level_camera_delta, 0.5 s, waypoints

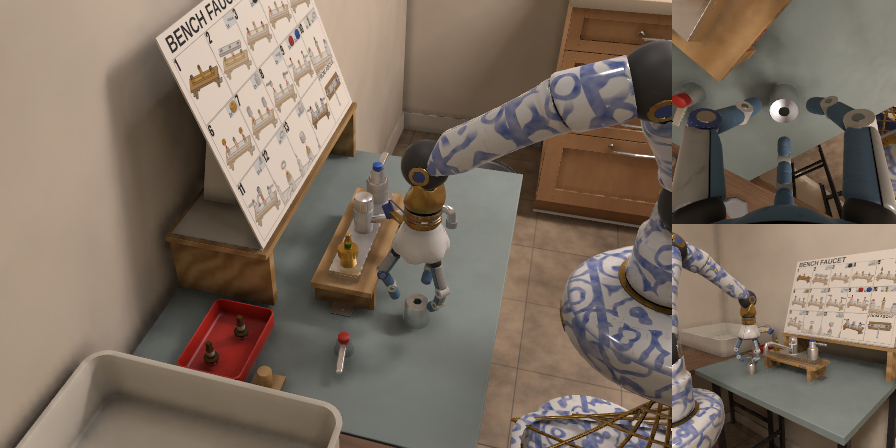R 122 803 848, 0 100 -1, 100 0 3, 59, tips 0 -37 147, 32 19 147, -32 19 146. Base. Camera 871, -1 61 79, 100 2 0

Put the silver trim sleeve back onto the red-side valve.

R501532499500500500501i500499500m499501500 B500500500
